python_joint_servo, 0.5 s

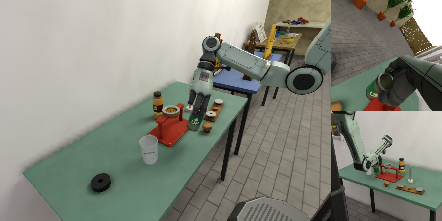R joints -14 9 100 40 -106 -100, 468 228 1004, 20 12 -97, -54 84 -1, 45, tips 19 21 148, 32 87 150, 7 82 149, -13 49 71. Torso joints 837. Camera 94 780 1401, 61 -60 -52, -71 -70 -3
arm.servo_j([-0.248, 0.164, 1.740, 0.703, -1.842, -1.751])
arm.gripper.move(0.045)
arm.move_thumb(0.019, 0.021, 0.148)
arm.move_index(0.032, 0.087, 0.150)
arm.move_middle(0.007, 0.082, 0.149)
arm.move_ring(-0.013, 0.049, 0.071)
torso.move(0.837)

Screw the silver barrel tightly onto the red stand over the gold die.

arm.servo_j([-0.214, 0.377, 1.615, 0.708, -1.898, -1.750])
arm.gripper.move(0.030)
arm.move_thumb(0.022, 0.045, 0.144)
arm.move_index(0.029, 0.072, 0.147)
arm.move_middle(0.007, 0.074, 0.146)
arm.move_ring(-0.014, 0.051, 0.067)
